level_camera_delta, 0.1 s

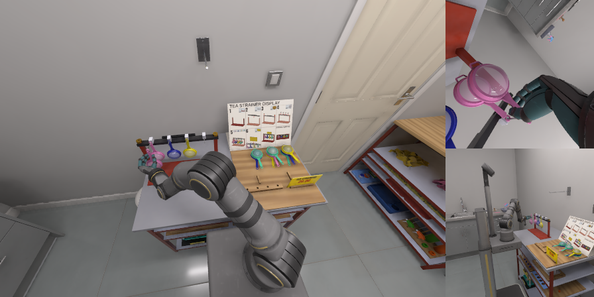R -339 534 444, -14 0 99, -99 0 -14, 11, tips 12 26 104, 17 49 105, 3 49 106. Base. Head -8 47. Camera 1554, 0 73 68, 100 0 0

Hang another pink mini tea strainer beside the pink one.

R498502508501500498489t500509498i500495498m501496499 B500500500
